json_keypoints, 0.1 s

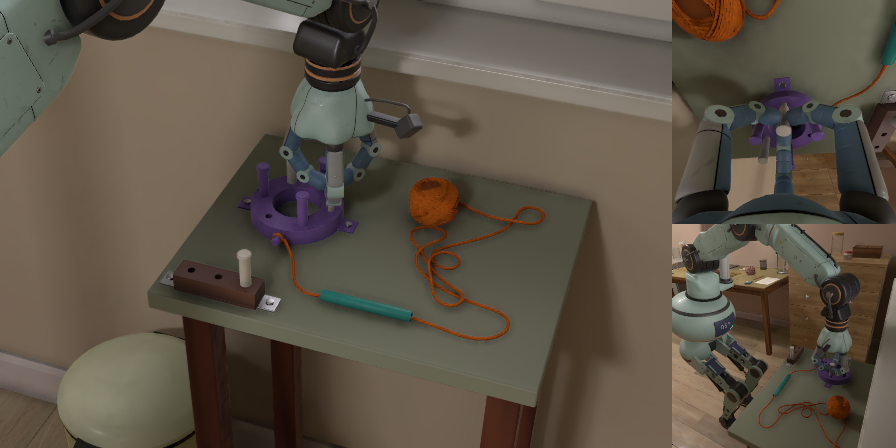R 605 -181 47, 0 1 -100, -79 61 0, 7, tips 0 -11 131, 10 5 132, -10 5 132. Base. Camera -333 -488 777, 75 24 -62, 31 -95 1
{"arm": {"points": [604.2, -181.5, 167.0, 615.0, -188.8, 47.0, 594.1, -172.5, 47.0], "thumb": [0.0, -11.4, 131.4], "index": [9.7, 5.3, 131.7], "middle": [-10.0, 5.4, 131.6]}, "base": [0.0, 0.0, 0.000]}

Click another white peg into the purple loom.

{"arm": {"points": [603.8, -181.0, 154.1, 612.1, -186.4, 34.1, 596.3, -174.2, 34.1], "thumb": [0.0, -2.5, 125.6], "index": [-3.7, -0.8, 121.7], "middle": [2.0, -2.6, 121.6]}}
